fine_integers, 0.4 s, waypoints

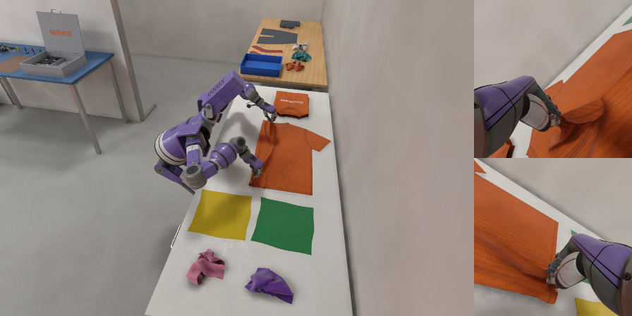R 462 -258 869, 3 0 -100, 98 -20 3, 0, tips 14 39 125, 22 50 125, 2 50 124, -13 47 122. L 502 215 919, 29 0 -96, -92 25 -29, 0, tips 15 -40 124, 22 -51 126, 4 -48 126, -12 -47 122. Base. Camera 551 -1380 1956, -13 74 -66, 98 19 2
46212,-25756,86895,24196,19766,402,0,1363,3937,12462,2211,4955,12546,174,4965,12443,-1272,4695,12198,50170,21457,91870,-17670,22923,-2685,0,1519,-3979,12428,2241,-5094,12589,380,-4801,12593,-1238,-4678,12174,0,0,0

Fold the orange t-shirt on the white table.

44574,-26087,88223,24410,19949,-183,0,2003,7638,10440,1770,2592,11268,497,3987,11940,-1269,4760,12193,47172,21738,95514,-18337,23756,-1553,0,1995,-7550,10504,1805,-2759,11489,546,-3538,11897,-1238,-4678,12177,20,6,0
